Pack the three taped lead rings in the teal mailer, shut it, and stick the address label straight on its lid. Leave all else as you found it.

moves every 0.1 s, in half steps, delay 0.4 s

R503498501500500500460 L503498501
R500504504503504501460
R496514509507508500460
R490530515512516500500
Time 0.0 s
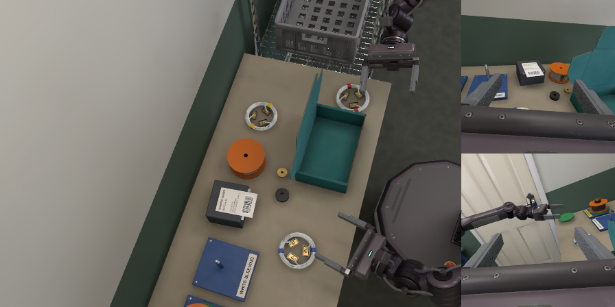C565 R562778404478507403407528523110e650771497 L520808321418518554554499584110e649776303

R482548524518526499460
R478558534523532496460
R475562537525536495460
R476566542525536495473
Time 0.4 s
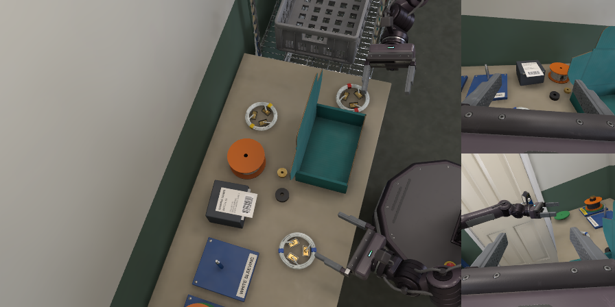C565 R561780405473511404408527529089e651771498 L520808321418518554554499584110e649776303

R479568544524536493500
R483566547524538489500
R488568551524538489500
R494568557521540488500
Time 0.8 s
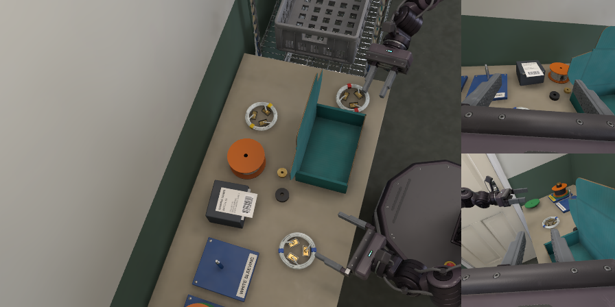C565 R555794413451527417419522555031e658771498 L520808322418518554554499584110e649776303

R499568563518540487500
R505564569518540487500
R510560573518544487500
R515556574514546488500
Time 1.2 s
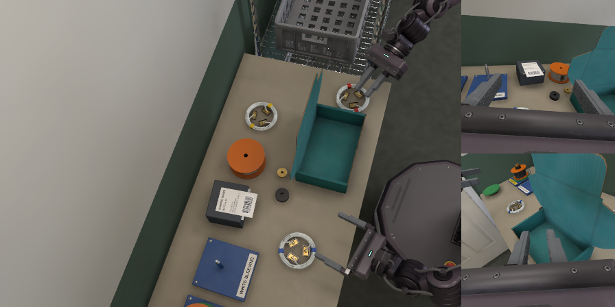C565 R551809424434545440440515578026e664771498 L520808321418518554554499584110e649776303

R519554577513546486500
R519556577512546484500
R518558575508548486500
R509564564506544487500
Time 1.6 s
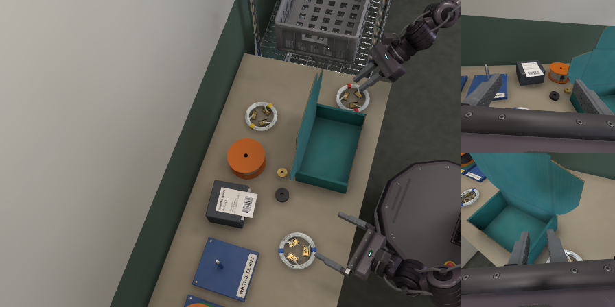C565 R552823439424558471470508595026e671772496 L520808322418518554554499584110e649776303

R499570547506536490500
R492562526503522494500
R490542510
R493522504500502500500
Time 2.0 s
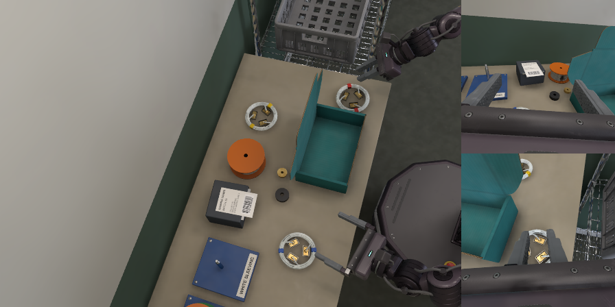C565 R555836456427568502506503600026e675775493 L520808322418518554554499584110e649776303

hold
hold
hold
hold
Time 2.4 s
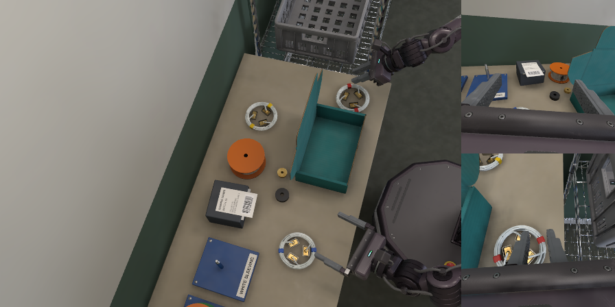C565 R553849461431571514519500598026e671781487 L520808321418518554554499584110e649776303

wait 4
R496514500500496500500e498506492
R488532500500490500500
R484544500500482500500
R483546503500478500500
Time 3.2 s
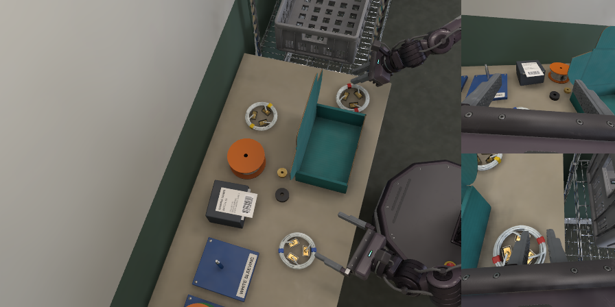C565 R553849461431571514520500598026e670781487 L520808322418518554554499584110e649776303

R489542502500482500500
R494530501500486500500
R498520501
R500514500
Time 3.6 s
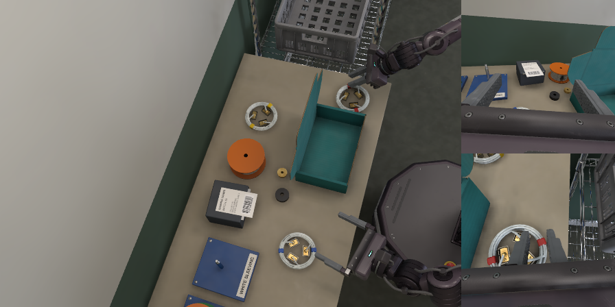C565 R551855461430571508512500599026e668782486 L520808321418518554554499584110e649776303

hold
R505512501502500499484
hold
R507512500501500497500
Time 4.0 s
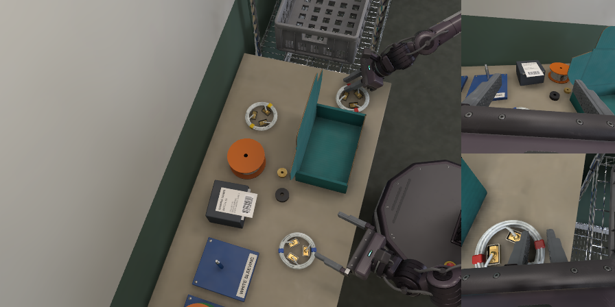C565 R548862462429571501501500600026e664783485 L520808322418518554554499584110e649776303

hold
hold
hold
hold
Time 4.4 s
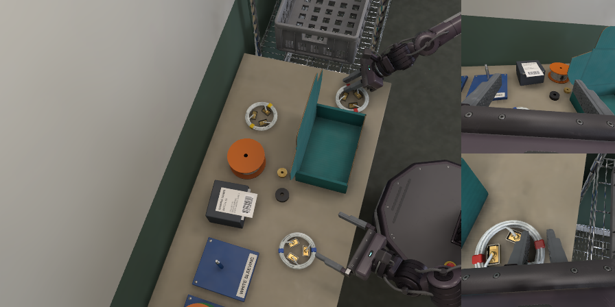C565 R548862462428570501501500600026e664783485 L520808321418518554554499584110e649776303

hold
R505510501501500497490
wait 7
R505508501
R505498501
R505482501
R505460501
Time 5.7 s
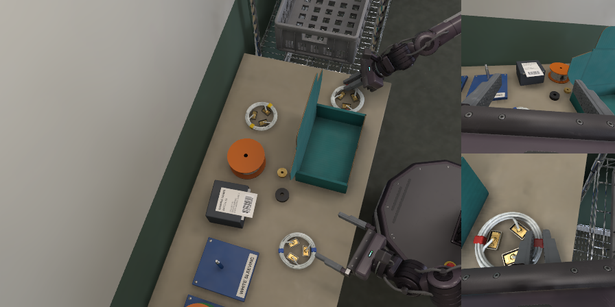C565 R548862462428570500501500600014e664783485 L520808321418518554554499584110e649776303

R504446500
R504452500
R503466498
R502482499
hold
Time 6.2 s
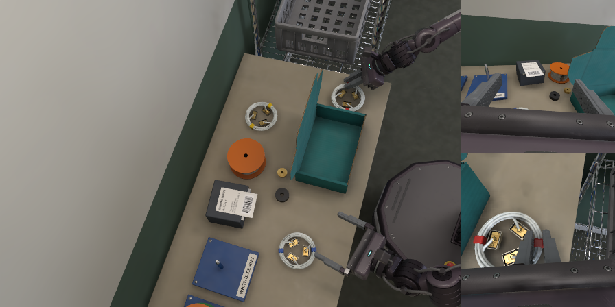C565 R548858462429571501501500600014e666781487 L520808322418518554554499584110e649776303

hold
hold
R503484501
R503466498
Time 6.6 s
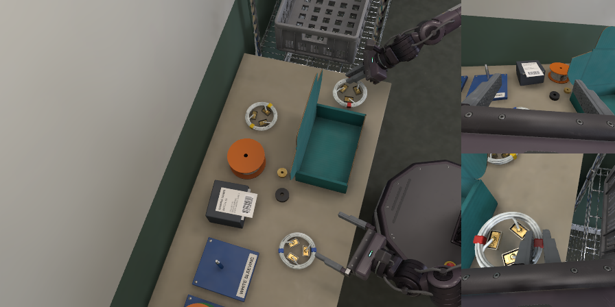C565 R549851462429571501501500600014e667779490 L520808321418518554554499584110e649776303

R500444493498500497500
R498430480499498494500e497494506
R494436457498498489500
R490452434496496486500
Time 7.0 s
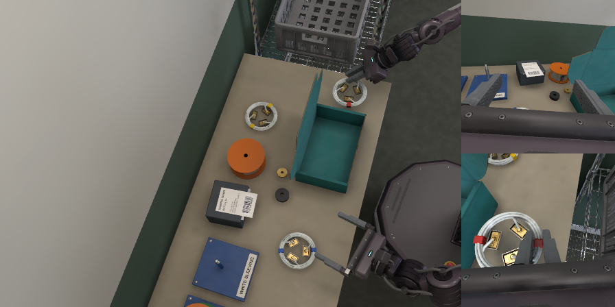C565 R549849462429571501501500600014e667779490 L520808322418518554554499584110e649776303

R486464416498496485500
R486476404500496484500
R475496406502496483500
R461514412503498485500e420536429
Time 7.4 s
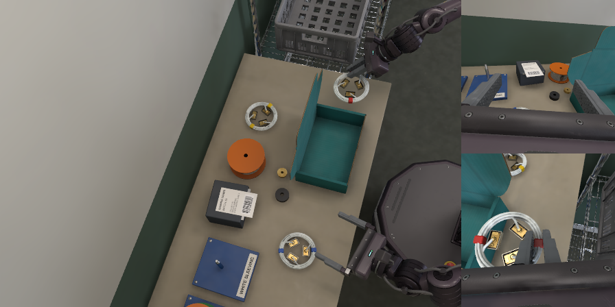C565 R548836457433574499500501600014e666778491 L520808322418518554554499584110e649776303

R451530420501498486500
R448540426501500486500
R448548433501502486500
R453556442499502487500
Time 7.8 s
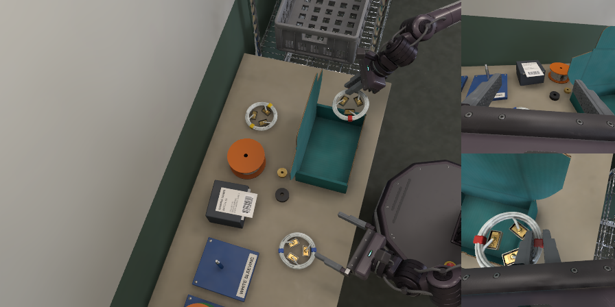C565 R544832437443582498497501600014e652785481 L520808321418518554554499584110e649776303

R468560461499500491500
R484560479499500494500
R495552496
R502544503
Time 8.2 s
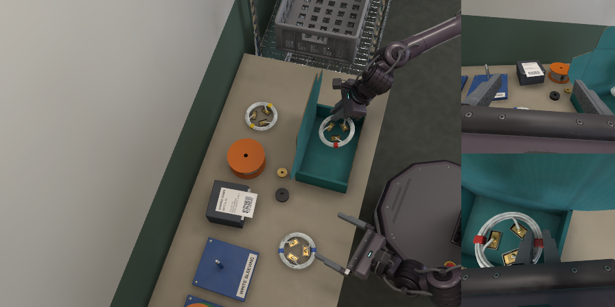C565 R532841420453588499497500600014e634788466 L520808321418518554554499584110e649776303

R504536502
R504528500
R503522501
R503518501502500499500
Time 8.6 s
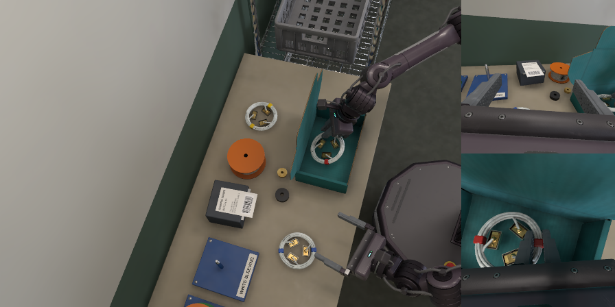C565 R526854414458591499498500600014e625786459 L520808321418518554554499584110e649776303

R502512503e498502489
R502508503500500500512
R504506502
hold
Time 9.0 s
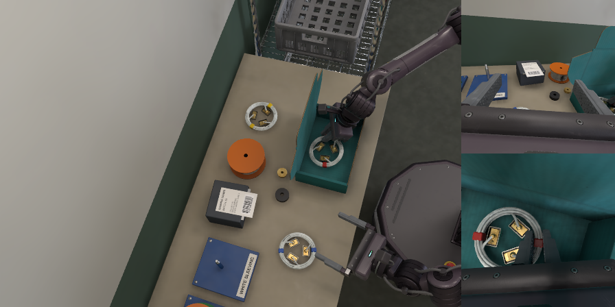C565 R527861414457591499498501600014e624786458 L520808321418518554554499584110e649776303

hold
R503502501
hold
hold
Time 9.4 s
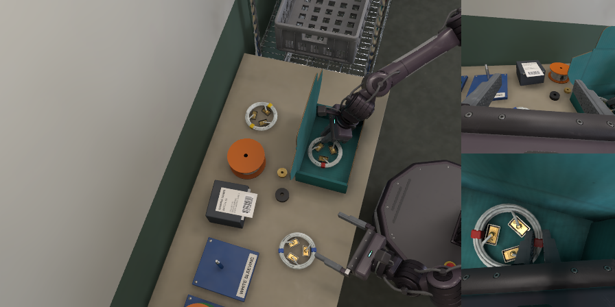C565 R527862414457590499498500600014e624786457 L520808321418518554554499584110e649776303

hold
hold
R504490502 L491500496498496497460
R504478502 L477500488496490493460
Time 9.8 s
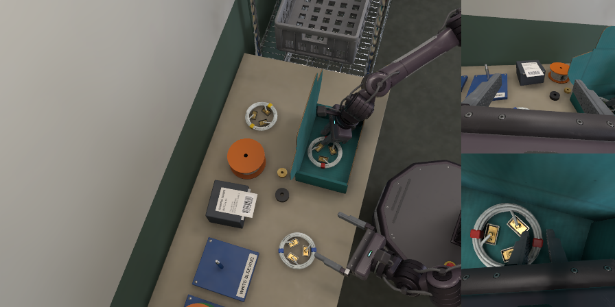C565 R527863414458591499498500600026e624786457 L520808321418518554554499584110e649776303

R505464501 L456500477490482487460
R507450500 L438504469489474481500
R511436503499500503500 L432506466489470476500
R516430512500500507500 L432510466491466473460
R530436531500500516500 L439512471496462472460e442528503
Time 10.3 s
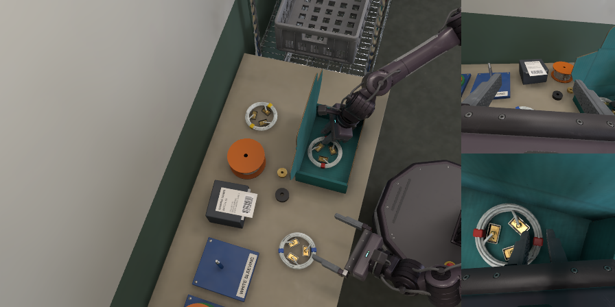C565 R527861414458591499498500600026e625786458 L517808320416521550551498586110e648777303

R543444554498500524500e571500575 L449516476498460473460e443530512
R545454573497500523500 L462520487501458474472e448530521
R540464585497500515500 L476530495504454475500
R530486584501498506500 L499546503504452479500
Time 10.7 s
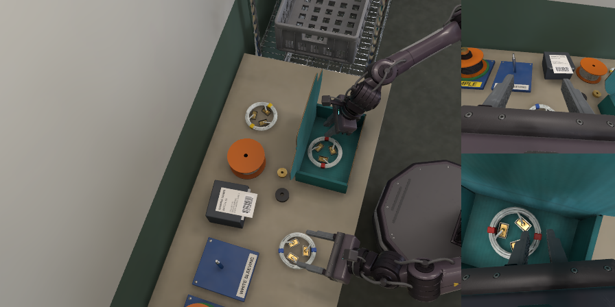C565 R529848415455589499498500600026e629787462 L502810312413539529531498595066e638781301

R522508578503500498500 L524560509504452484500
R517514557 L548570516499458491500
R513512534501500497500 L564574519495466496500e528492500
R507506517 L570576517491474501500e517486481
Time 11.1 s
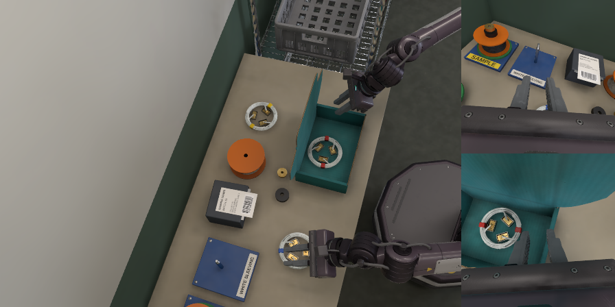C565 R538837430442582497498502600026e645785479 L492815309418557502498494600023e627788306

L560572512488480503500e495488471
L536564502489486502500e483498487
R500498500 L511552496494490501500
L497538495
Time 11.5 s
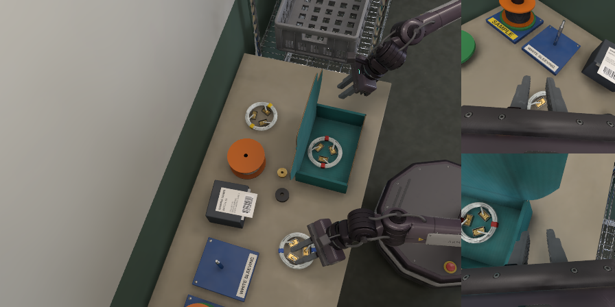C565 R541839443443582498497500600026e650783485 L501830312426563478467494594023e631789311

L495526496
L498512497
hold
hold
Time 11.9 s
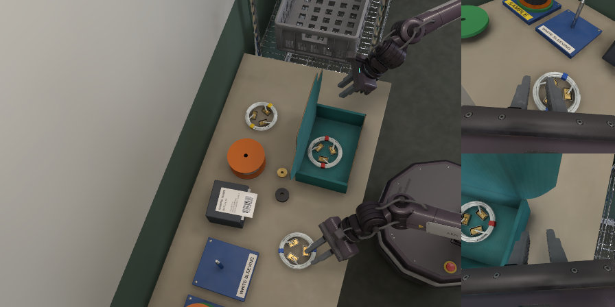C565 R541840443444583498497500600026e650783485 L509845314428560465456500590023e629788308

hold
hold
hold
hold
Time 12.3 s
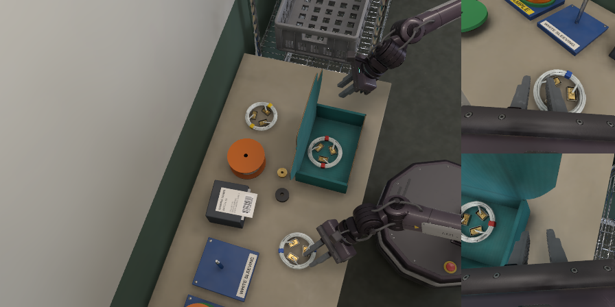C565 R541839444444583498497500600026e650783485 L508849313428560465456500590023e628789309

L503496501
hold
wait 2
L498514497
L492532493
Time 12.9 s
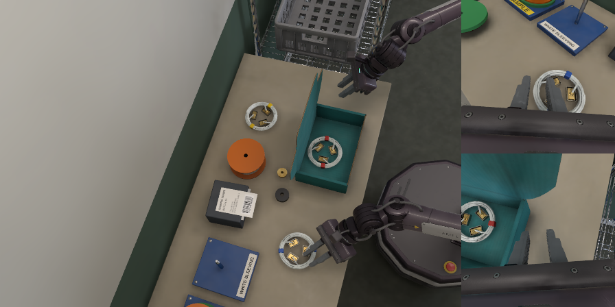C565 R541840444444583498497500600026e650783485 L508848313428560465456500590023e628789309

L491544492
L493548492
L497540495
L499530498
L502520499
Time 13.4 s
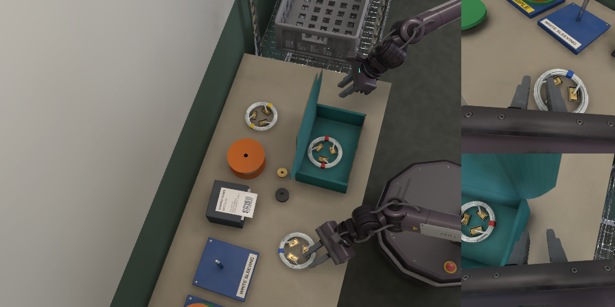C565 R541840444444583498497500600026e650783485 L507852312428560465456500590023e626790309

L502514499
hold
hold
hold
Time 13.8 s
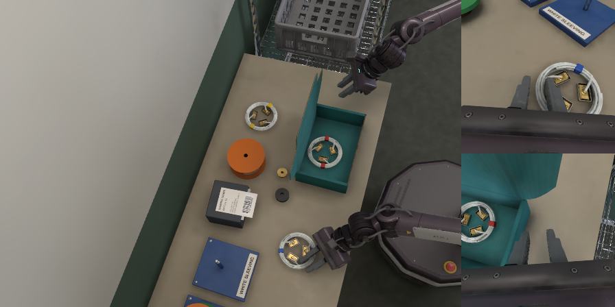C565 R541840443444583498497500600026e650783485 L505861311428560465456500590023e623791311

L502500499500500500486
hold
hold
hold
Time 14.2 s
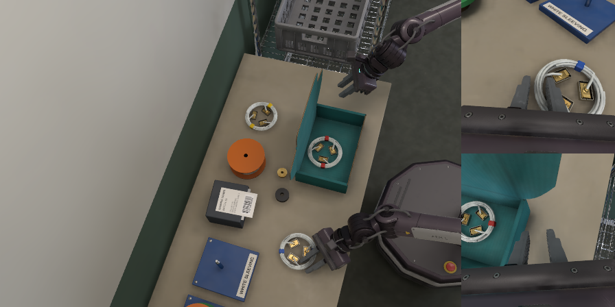C565 R541840444444583498497500600026e650783485 L505863311428560465456500590023e622791312

hold
hold
L503492501
L503480501
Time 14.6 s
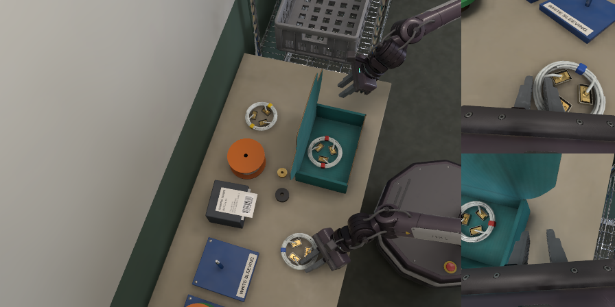C565 R541840444444583498497500600026e650783485 L505863311428560465456500590016e622791312

L502462499e510498497
L503450501
L505450501
L503456501
R503500501 L503472501
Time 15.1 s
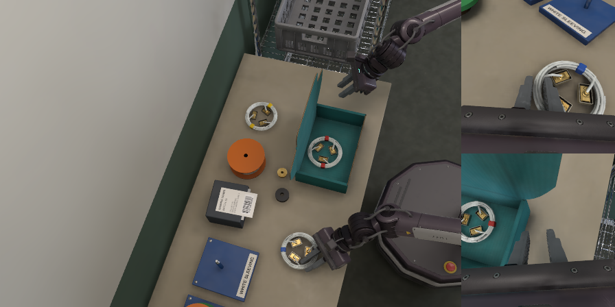C565 R541840444444583498497500600026e650783485 L505861311429560465456500590016e623791311

hold
hold
hold
hold
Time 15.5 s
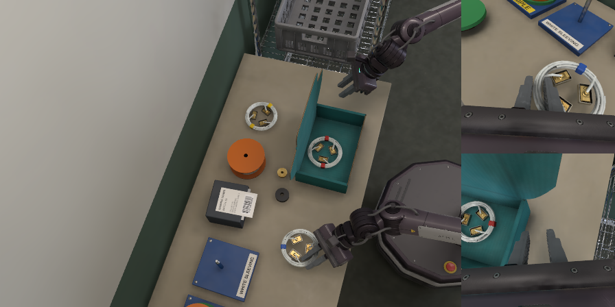C565 R541839444444583498497500600026e650783485 L506851311428560465456500590016e626790309

L503484501
L504468502500502500500
L510456513499510498500
L520452530501520497500
L534458554500532496500e538470469
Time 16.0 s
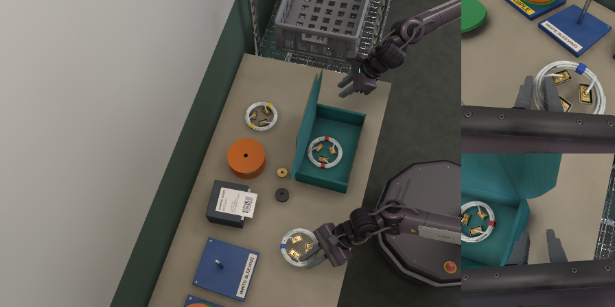C565 R541840444444583498497500600026e650783485 L506850311429560465456500590016e626789308

L548470579499542494500e541466467
L554478594500546493500e533464465
L553482599500548493500e522466466
L545482601500548493500e506474471
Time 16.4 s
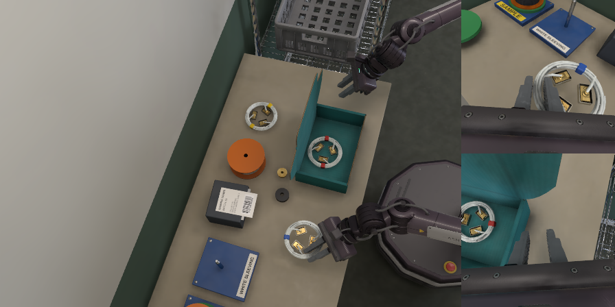C565 R541840444444583498497500600026e650783485 L509841316426562473466501594016e630786304

L536480606502546492500
L524484609501542490500
L513490610498538489500e455520503
L504498611498534489500e448536521
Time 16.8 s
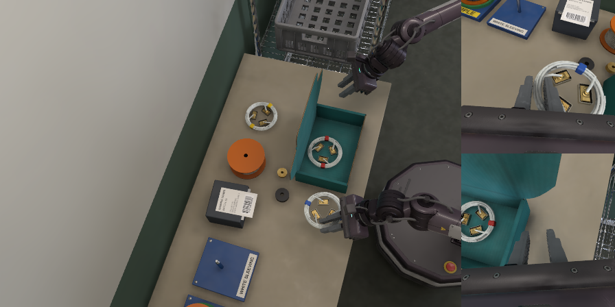C565 R541840444444583498497500600026e650782485 L520836337425566499501503600016e637778297

L499508609498530489500e441544534
L495516607496526489500e436546546
L494522605496526489500e423540547
L491530600496526489500e418532545
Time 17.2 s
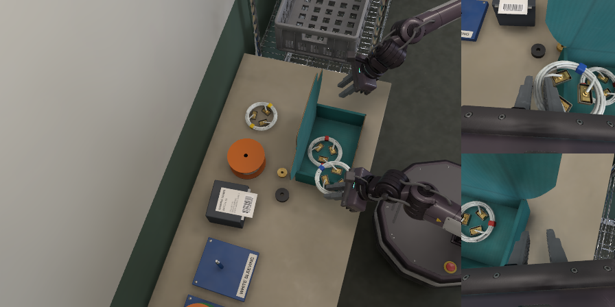C565 R541840444444583499497500600026e650783485 L524834361433572521532502595016e632778293

L492540586496524489500
L495546559497518490500
L500550532497512495500
L503548512499506498500
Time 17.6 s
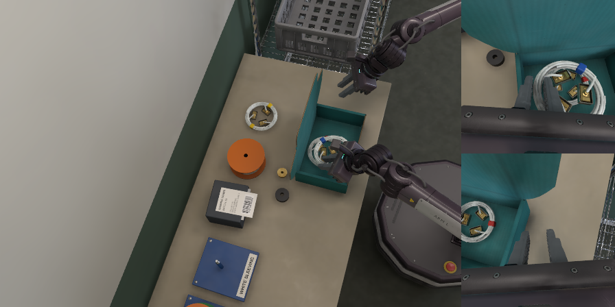C565 R541840444444583498497500600026e650783485 L522838385445578531551501586016e617787302

L503542501500502500500
L503536498e479496496
L502528499e478496494
L499520498
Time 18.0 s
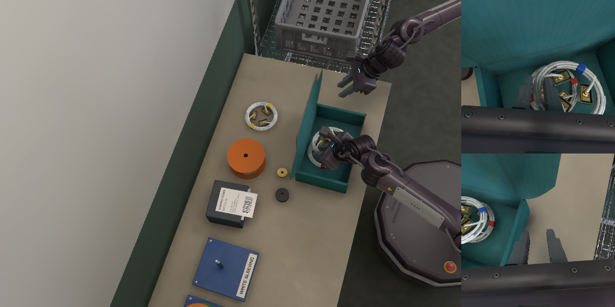C565 R541840444444583498497500600026e650782485 L520849397454582535561501579016e606792310

L503518498
L503516498
L503516498496500498510
L501512497496500498509
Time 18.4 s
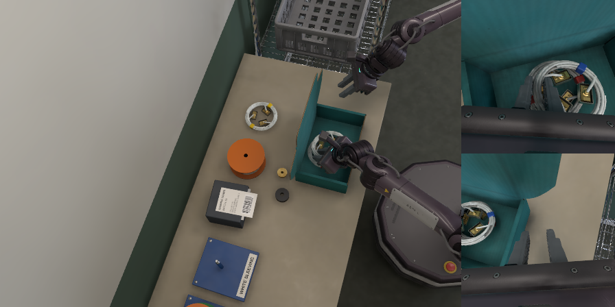C565 R541840444444583498497500600026e650783485 L520857397454581536562500579016e602791310

L501508497
hold
hold
hold
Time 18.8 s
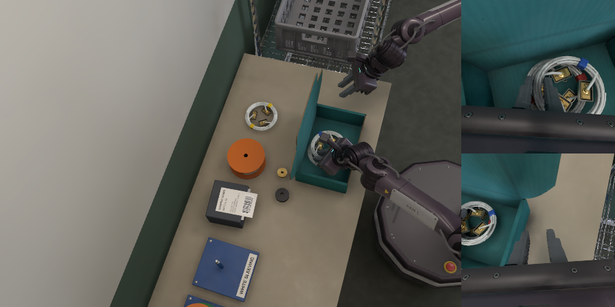C565 R541840444444583498497500600026e650783485 L520859397454581536562500578016e602791310

hold
hold
hold
R509492508500502504500 L502490499
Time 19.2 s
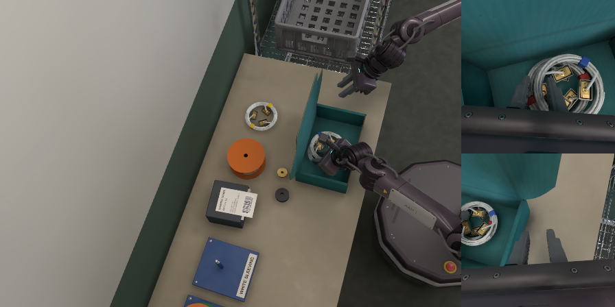C565 R541840444444583498497500600026e650783485 L520860396455582535562500579025e602791310

R520480519500504512500 L503480498
R537466536499506519500 L507468496
R552454551501510525500 L509458495
R564446555502516524500e588452544 L508440493501500502500e511496491
R570446557503520521500 L507428489504500502500e516496488
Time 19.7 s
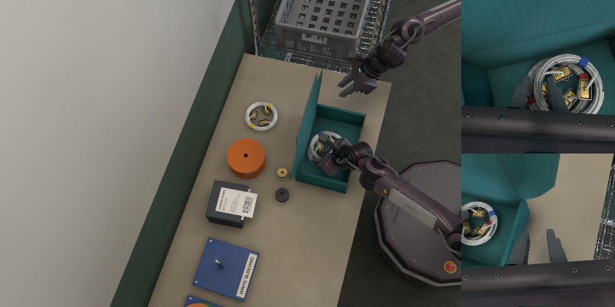C565 R541839444443582499498500600026e651782486 L520859396455582535562500579025e602791310

R565454557503520517500 L498422473506498506500e518490478
R558466552504518514500 L488420456508498509500e519484466
R540478537502514511500 L481426439509500511500e521478460
R523488524501508506500 L476432431509502511500e518474459
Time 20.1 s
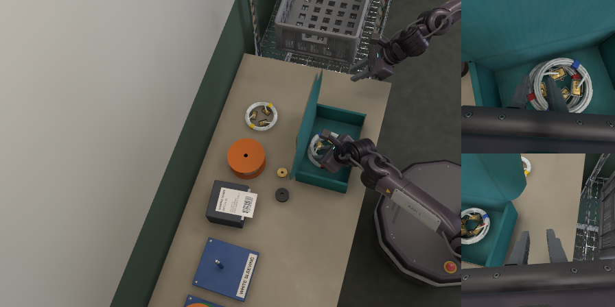C565 R552830454430572504506500600026e668773496 L521849395454582535562501578025e603790307

R511494512499504503500 L475432429507502508500e509474463
L477430432505504504500e496474465
L475428436502504503500e484476468
L474428439e473476474
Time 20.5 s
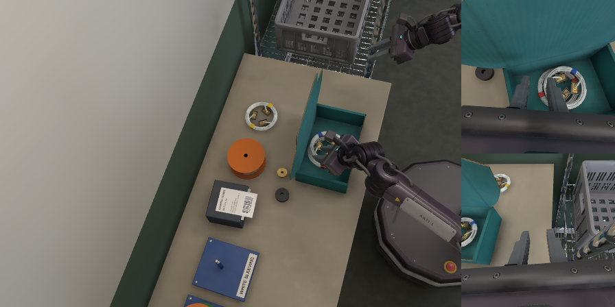C565 R564822466424564515519500598026e680762501 L519832386449577539561500579025e609786300

L475434445
L477442456
L482458469500498500500
L489474481
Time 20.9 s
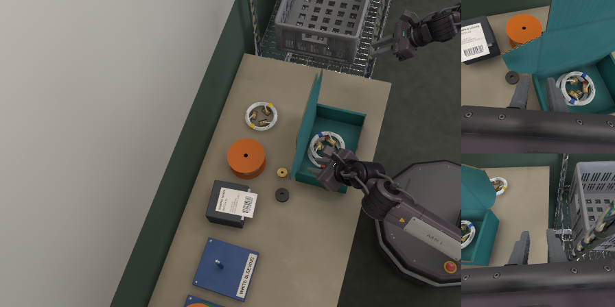C565 R565821467424563516521500598026e682761502 L514817371447572544563500577025e609780292

L497488490
L501496497
hold
hold
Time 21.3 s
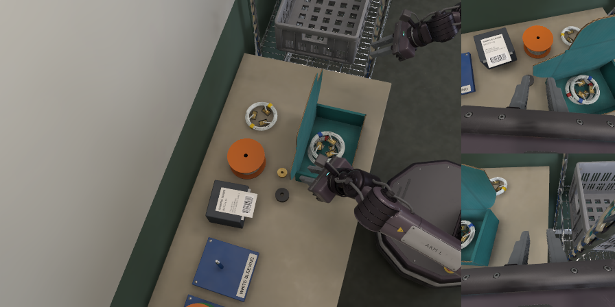C565 R565821467424563516521500598026e682761502 L509804361446572543563500578025e603776287

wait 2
B503506497
B507517491
B512529484
B517539479
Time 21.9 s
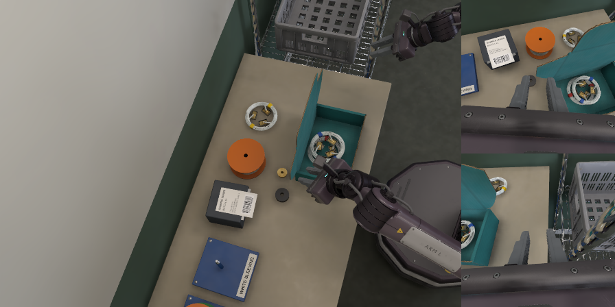C565 R565821467424563516521500598026e682761502 L508803360446573543563500578025e602775287

B521546475
R497500495 B523552473
B524554471
B524553471
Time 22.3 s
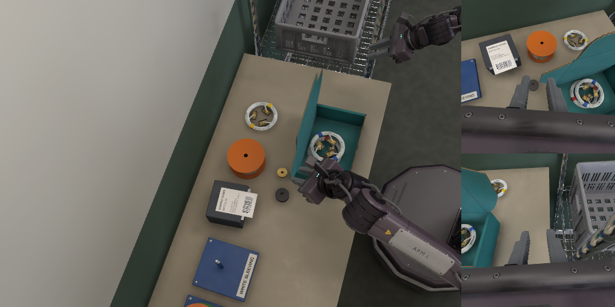C565 R562821465424563518524501597026e679761496 L501802360447572545565501576025e594775283

B522550472
B520545475
B516538479
B512528485
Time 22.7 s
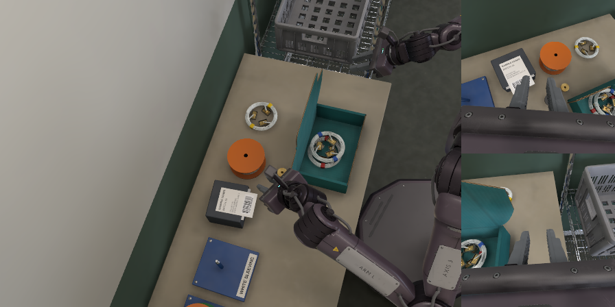C565 R548821455426563525532500595026e669761478 L478803356452572549572500570025e567775273

B507517491
hold
hold
hold
